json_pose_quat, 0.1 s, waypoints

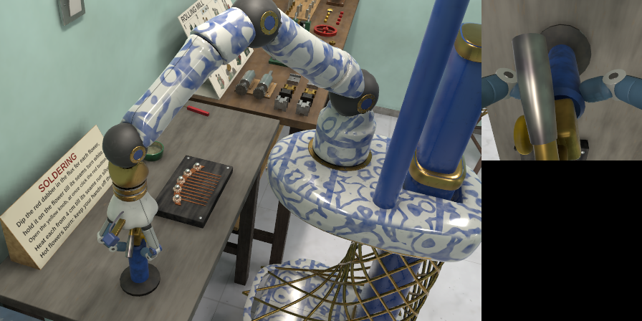R 401 438 100, -1 0 -100, 90 -44 -1, 32, tips 0 -26 132, 21 12 132, -18 11 132. Base. Camera 59 994 821, 20 -77 -61, -95 -30 6
{"arm": {"position": [0.401, 0.438, 0.100], "rotation": [0.001, -0.848, -0.529, 0.003], "gripper": 0.032, "thumb": [0.000, -0.026, 0.132], "index": [0.021, 0.012, 0.132], "middle": [-0.018, 0.011, 0.132]}, "base": [0.000, 0.000, 0.000]}

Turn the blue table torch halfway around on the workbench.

{"arm": {"position": [0.401, 0.437, 0.097], "rotation": [0.001, -0.848, -0.531, 0.004], "gripper": 0.017, "thumb": [0.000, -0.023, 0.130], "index": [0.016, 0.009, 0.130], "middle": [-0.013, 0.008, 0.129]}, "base": [0.000, -0.001, 0.000]}
